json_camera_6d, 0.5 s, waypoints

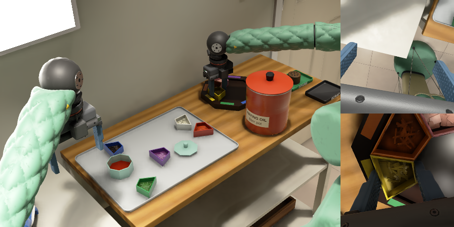R 189 -91 1769, 5 82 57, 86 -33 39, 48. L -216 99 1042, 5 82 57, 75 -40 52, 110. Camera 982, -5 -82 -57
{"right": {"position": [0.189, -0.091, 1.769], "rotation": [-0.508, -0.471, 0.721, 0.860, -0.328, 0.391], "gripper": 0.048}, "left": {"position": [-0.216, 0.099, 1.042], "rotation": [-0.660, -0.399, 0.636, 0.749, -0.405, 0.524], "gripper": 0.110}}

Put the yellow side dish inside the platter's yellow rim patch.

{"right": {"position": [0.190, -0.090, 1.769], "rotation": [-0.508, -0.472, 0.721, 0.860, -0.327, 0.392], "gripper": 0.063}, "left": {"position": [-0.216, 0.099, 1.042], "rotation": [-0.661, -0.400, 0.636, 0.749, -0.405, 0.524], "gripper": 0.110}}
